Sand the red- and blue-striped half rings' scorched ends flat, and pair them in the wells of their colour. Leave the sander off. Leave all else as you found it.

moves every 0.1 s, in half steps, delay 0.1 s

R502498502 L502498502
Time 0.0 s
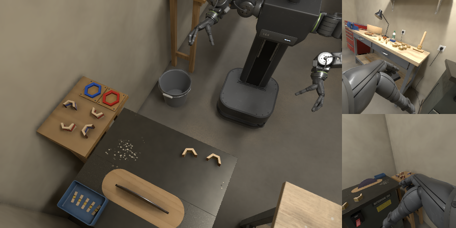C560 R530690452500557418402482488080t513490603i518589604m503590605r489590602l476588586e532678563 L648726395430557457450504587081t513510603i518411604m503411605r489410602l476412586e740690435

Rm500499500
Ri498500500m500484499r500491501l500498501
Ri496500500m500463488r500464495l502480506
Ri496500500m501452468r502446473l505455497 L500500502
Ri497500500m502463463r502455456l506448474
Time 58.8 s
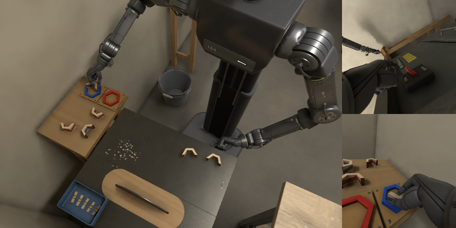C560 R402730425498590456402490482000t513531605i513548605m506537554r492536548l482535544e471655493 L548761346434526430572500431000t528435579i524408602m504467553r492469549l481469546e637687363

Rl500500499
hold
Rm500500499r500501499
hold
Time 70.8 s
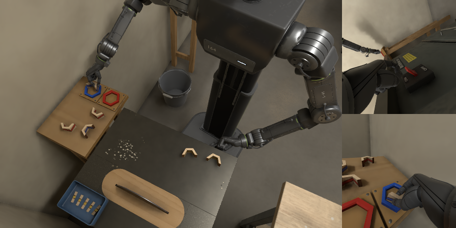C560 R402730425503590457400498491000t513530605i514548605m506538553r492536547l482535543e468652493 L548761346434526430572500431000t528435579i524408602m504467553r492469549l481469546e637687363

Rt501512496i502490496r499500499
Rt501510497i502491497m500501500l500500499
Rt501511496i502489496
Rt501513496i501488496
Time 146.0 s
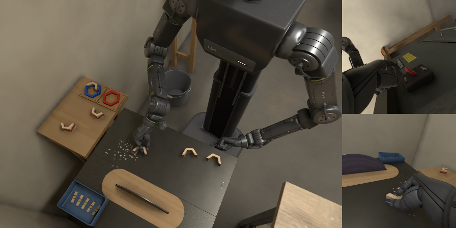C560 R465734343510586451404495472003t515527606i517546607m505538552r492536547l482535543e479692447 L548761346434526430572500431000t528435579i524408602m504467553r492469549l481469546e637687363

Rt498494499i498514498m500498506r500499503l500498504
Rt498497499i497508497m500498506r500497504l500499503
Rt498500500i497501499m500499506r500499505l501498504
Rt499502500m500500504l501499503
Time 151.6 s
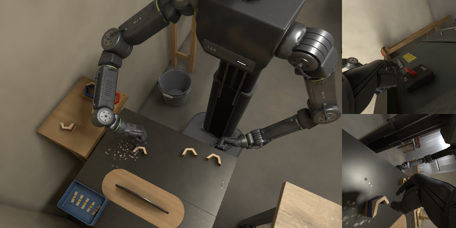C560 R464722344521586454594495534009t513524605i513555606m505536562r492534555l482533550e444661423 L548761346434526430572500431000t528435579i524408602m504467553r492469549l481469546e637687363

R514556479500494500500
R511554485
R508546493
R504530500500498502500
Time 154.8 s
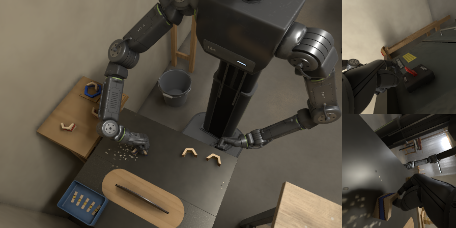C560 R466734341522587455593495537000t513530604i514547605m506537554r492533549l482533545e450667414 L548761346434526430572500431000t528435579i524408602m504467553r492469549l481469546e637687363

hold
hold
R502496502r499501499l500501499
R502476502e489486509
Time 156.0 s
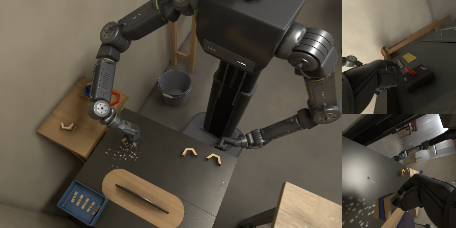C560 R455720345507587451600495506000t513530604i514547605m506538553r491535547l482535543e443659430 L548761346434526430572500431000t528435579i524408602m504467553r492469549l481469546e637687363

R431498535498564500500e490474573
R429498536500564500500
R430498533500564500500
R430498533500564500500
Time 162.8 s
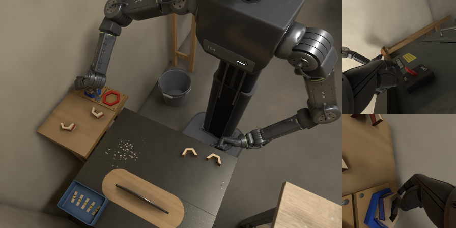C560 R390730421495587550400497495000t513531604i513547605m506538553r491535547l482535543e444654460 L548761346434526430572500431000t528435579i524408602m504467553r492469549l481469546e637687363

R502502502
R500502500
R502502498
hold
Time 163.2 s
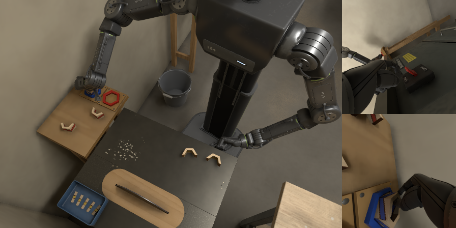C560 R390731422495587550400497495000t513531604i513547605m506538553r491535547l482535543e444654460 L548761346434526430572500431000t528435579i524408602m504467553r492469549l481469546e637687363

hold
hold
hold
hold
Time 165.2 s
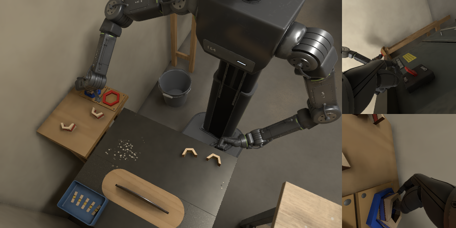C560 R390732422495587550400497495009t512525604i513554606m506538554r491535549l482534545e444655460 L548761346434526430572500431000t528435579i524408602m504467553r492469549l481469546e637687363

Rm500499506l500500503
Rm500500504
Rm500500504r500500502l500500501
Rl500500501
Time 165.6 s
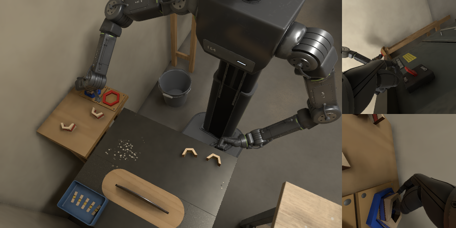C560 R390732422495587550400497495009t512524604i513555606m506536560r492534554l481534548e444655460 L548761346434526430572500431000t528435579i524408602m504467553r492469549l481469546e637687363

Rr500500501
hold
Rl501499501
hold
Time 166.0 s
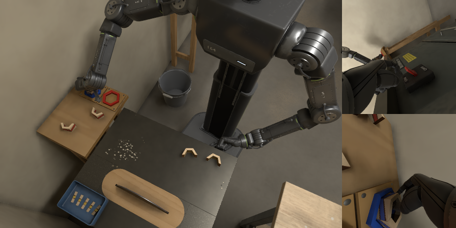C560 R390732422495587550400497495009t512524604i513555606m506536562r492534555l481534549e444655460 L548761346434526430572500431000t528435579i524408602m504467553r492469549l481469546e637687363

hold
hold
hold
hold
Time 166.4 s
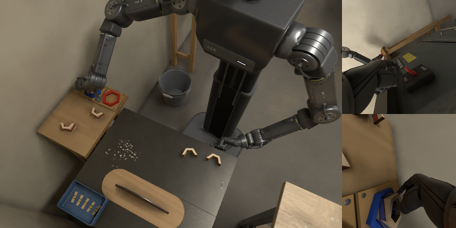C560 R390732422495587550400497495009t512524604i513555606m506536562r492533555l482533550e444655460 L548761346434526430572500431000t528435579i524408602m504467553r492469549l481469546e637687363

hold
hold
hold
hold
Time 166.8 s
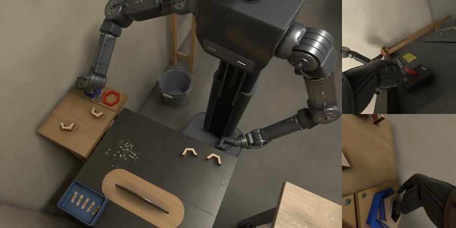C560 R390732422495587550400497495009t512524604i513555606m506536562r492533555l482533550e444655460 L548761346434526430572500431000t528435579i524408602m504467553r492469549l481469546e637687363

hold
hold
hold
hold
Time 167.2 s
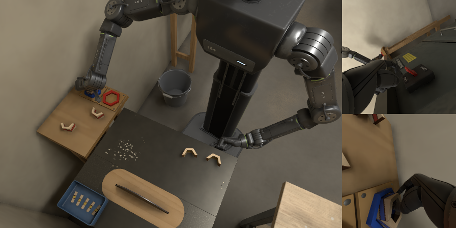C560 R390732422495587550400497495009t512524604i513555606m506536562r492533555l482533550e444655460 L548761346434526430572500431000t528435579i524408602m504467553r492469549l481469546e637687363

hold
hold
hold
hold
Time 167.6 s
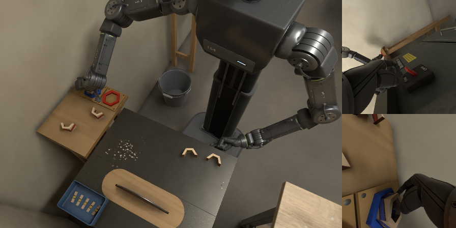C560 R390732422495587550400497495009t512524604i513555606m506536562r492533555l482533550e444655460 L548761346434526430572500431000t528435579i524408602m504467553r492469549l481469546e637687363

hold
hold
hold
hold
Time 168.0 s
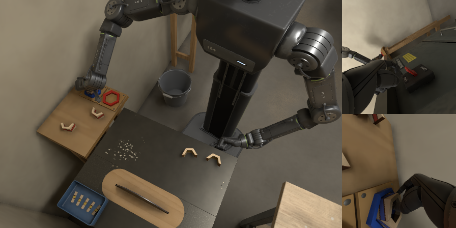C560 R390732422495587550400497495009t512524604i513555606m506536562r492533555l482533550e444655460 L548761346434526430572500431000t528435579i524408602m504467553r492469549l481469546e637687363

hold
hold
hold
hold
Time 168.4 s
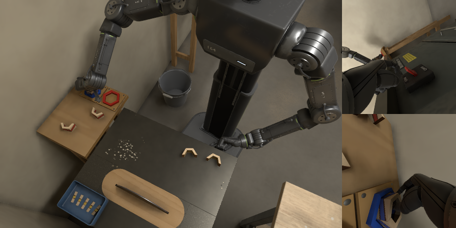C560 R390732422495587550400497495009t512524604i513555606m506536562r492533555l482533550e444655460 L548761346434526430572500431000t528435579i524408602m504467553r492469549l481469546e637687363

hold
hold
hold
hold
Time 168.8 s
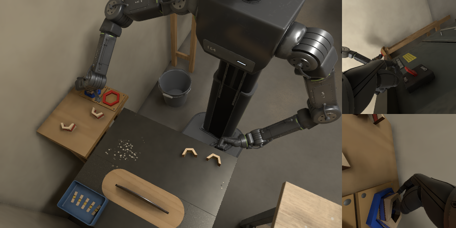C560 R390732422495587550400497495009t512524604i513555606m506536562r492533555l482533550e444655460 L548761346434526430572500431000t528435579i524408602m504467553r492469549l481469546e637687363

hold
hold
hold
hold
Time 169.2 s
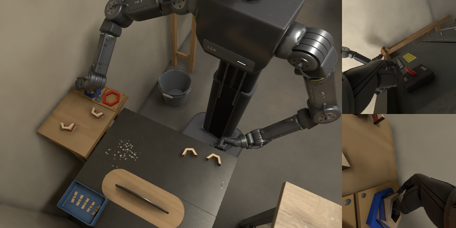C560 R390732422495587550400497495009t512524604i513555606m506536562r492533555l482533550e444655460 L548761346434526430572500431000t528435579i524408602m504467553r492469549l481469546e637687363

hold
hold
hold
hold
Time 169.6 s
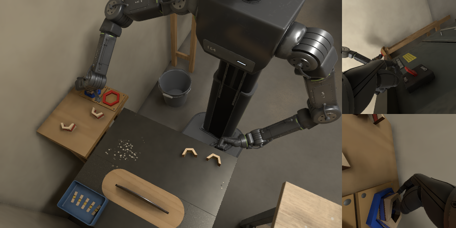C560 R390732422495587550400497495009t512524604i513555606m506536562r492533555l482533550e444655460 L548761346434526430572500431000t528435579i524408602m504467553r492469549l481469546e637687363

hold
hold
hold
R502476500
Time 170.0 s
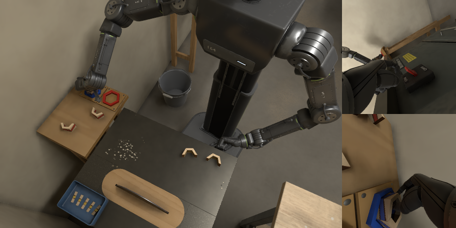C560 R390732422495587550400497495009t512524604i513555606m506536562r492533555l482533550e444655460 L548761346434526430572500431000t528435579i524408602m504467553r492469549l481469546e637687363

R502456496498494500500
R494442480496476500500
R487446463494454500500
R480456449492438499500
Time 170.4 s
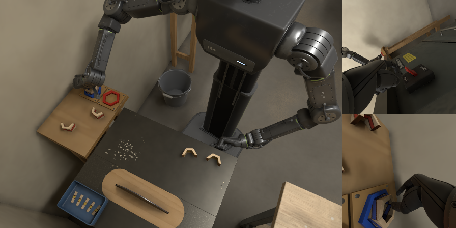C560 R389726420492587548401497489009t512524604i513555606m506536562r492533555l482533550e444651462 L548761346434526430572500431000t528435579i524408602m504467553r492469549l481469546e637687363

R478468444492430499500
R475474442490428499500
R475478442490426497500
R478480444490426495500
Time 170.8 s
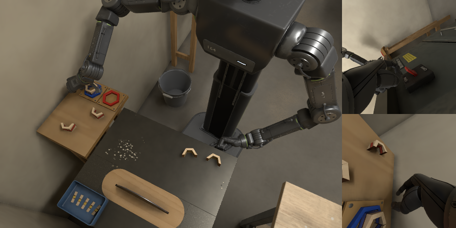C560 R385720410476589538412497452009t512524604i513555606m506536562r492533555l482533550e443646465 L548761346434526430572500431000t528435579i524408602m504467553r492469549l481469546e637687363

R480480445492426495500
R492482448492426495500
R506486451492426495500
R527490460491426493500
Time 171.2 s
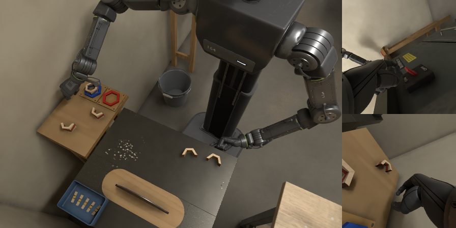C560 R382718401467592523439497421009t512524604i513555606m506536562r492533555l482533550e442642466 L548761346434526430572500431000t528435579i524408602m504467553r492469549l481469546e637687363

R547496464491426493500
R566500471493428492500
R578502476495430492500
R583504480497432492500
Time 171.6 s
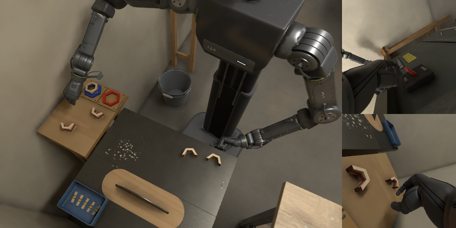C560 R389718394465594505476496403009t512524604i513555606m506536562r492533555l482533550e442638468 L548761346434526430572500431000t528435579i524408602m504467553r492469549l481469546e637687363

R583504482497432490500
R585506479497432490500
R587504477497430490500
R582504476497434490500
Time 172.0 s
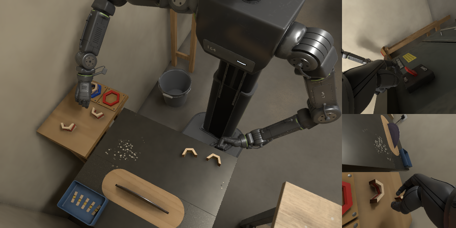C560 R402719391470595492514496401009t512524604i513555606m506536562r492533555l482533550e442636469 L548761346434526430572500431000t528435579i524408602m504467553r492469549l481469546e637687363

R573502478499442492500
R553502484500460494500
R531500492500478496500
hold
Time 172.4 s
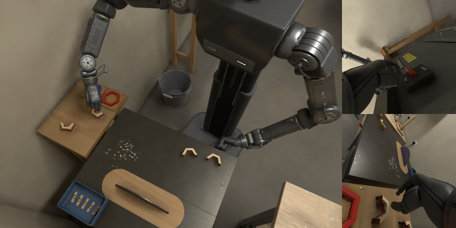C560 R413720387477596484542495410009t512524604i513555606m506536562r492533555l482533550e442639468 L548761346434526430572500431000t528435579i524408602m504467553r492469549l481469546e637687363

hold
hold
hold
hold
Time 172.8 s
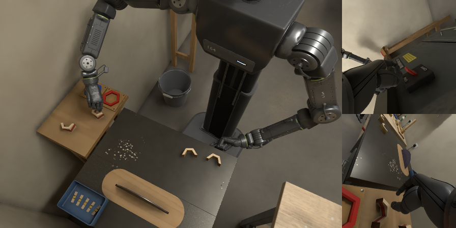C560 R414720387479596483544494410009t512524604i513555606m506536562r492533555l482533550e442639468 L548761346434526430572500431000t528435579i524408602m504467553r492469549l481469546e637687363

hold
R502502500
R498516498
R494534496502500500500
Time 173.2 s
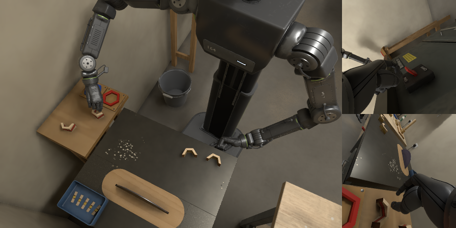C560 R414720387479596483544494410009t512524604i513555606m506536562r492533555l482533550e442639468 L548761346434526430572500431000t528435579i524408602m504467553r492469549l481469546e637687363

R492550495e498534474
R494558494
R496556496
R498546498
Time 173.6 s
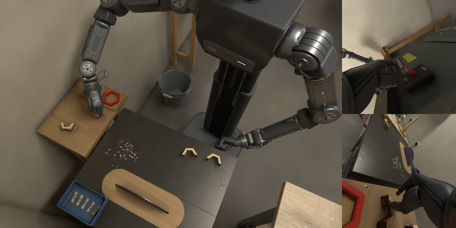C560 R412728386479597484544495410009t512524604i513555606m506536562r492533555l482533550e442644464 L548761346434526430572500431000t528435579i524408602m504467553r492469549l481469546e637687363

R500530500
R502514502
hold
hold
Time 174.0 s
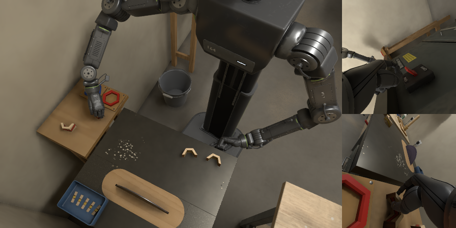C560 R412733386479597484544495410009t512524604i513555606m506536562r492533555l482533550e443649462 L548761346434526430572500431000t528435579i524408602m504467553r492469549l481469546e637687363

hold
hold
hold
hold
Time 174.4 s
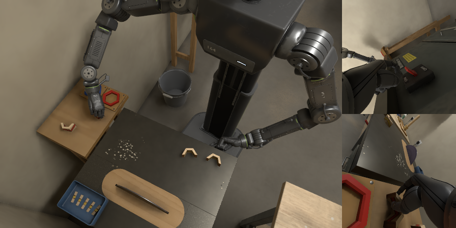C560 R412734386479596484544495410009t512524604i513555606m506536562r492533555l482533550e443649462 L548761346434526430572500431000t528435579i524408602m504467553r492469549l481469546e637687363

Rt500504500i500494500
Ri501493500
Rt500505500i501493500
Rt500504500i501493499
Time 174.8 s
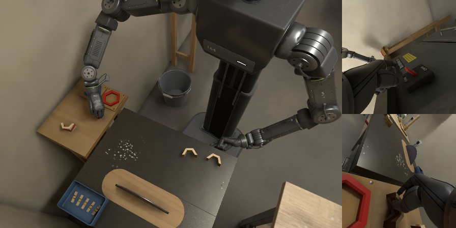C560 R412733386479596484544495410003t512527604i513550606m506536562r492533555l482533550e443649462 L548761346434526430572500431000t528435579i524408602m504467553r492469549l481469546e637687363

Rt500504500i501493499
Rt500501500i500497499
Rt501506498i501493498r500500499
Rt502511496i502489496m500500497r500500498l500500498
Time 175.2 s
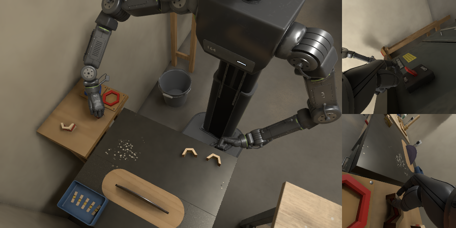C560 R412733386479596484544495410001t512528605i513546606m506536562r492533555l482533550e443649462 L548761346434526430572500431000t528435579i524408602m504467553r492469549l481469546e637687363

Rt502513495i502488495
Rt501513496i502487495r500500497l501500498
Rm500500497l501500498
Rr500500498
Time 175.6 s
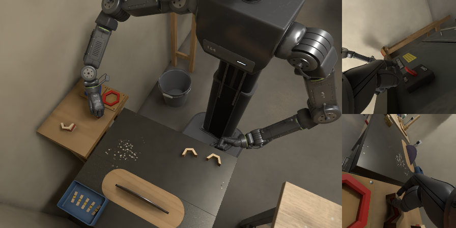C560 R412733386479596484544495410000t512529604i514545606m506537559r492533553l482533548e443649462 L548761346434526430572500431000t528435579i524408602m504467553r492469549l481469546e637687363

Rm500500497r500500498l500500498
hold
Rm500500497r500500498l500500498
R502488500
